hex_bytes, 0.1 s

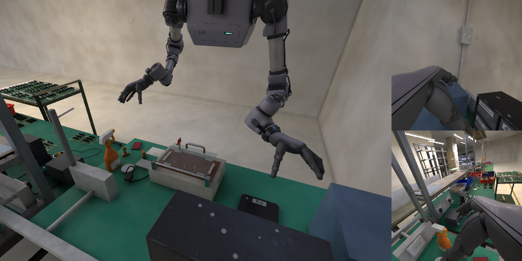R -344 390 962, -18 72 -67, -97 -1 25, 96, tips 15 -12 123, 26 105 124, 5 106 125, -16 106 122, -40 102 103. L 289 388 412, -8 61 -79, -86 35 37, 96, tips 15 12 123, 26 -105 124, 5 -106 125, -16 -106 122, -40 -102 103. Base. Camera 743, 0 51 86, 100 -1 0

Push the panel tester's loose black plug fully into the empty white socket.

8008008008008008000008008008008008008008008008008008008008008008008008008008008008000008008008008008008008008008008008008008008008008A87DA803
